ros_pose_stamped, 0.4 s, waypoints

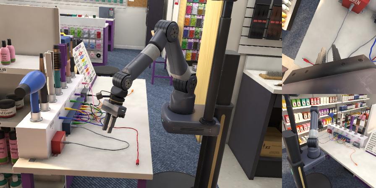R 457 402 110, 25 24 -94, 70 -71 0, 22. Base. Camera 350 1421 661, -3 -94 -35, -100 0 7
pose: {position: {x: 0.4572, y: 0.4022, z: 0.1097}, orientation: {x: -0.912, y: -0.372, z: -0.161, w: 0.064}}
gripper: {position: 0.0218}
base: {forward: 0.0000, left: 0.0000, turn_left: 0.000}

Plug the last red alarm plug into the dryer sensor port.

pose: {position: {x: 0.3555, y: 0.4510, z: 0.0788}, orientation: {x: -0.801, y: -0.573, z: -0.141, w: 0.102}}
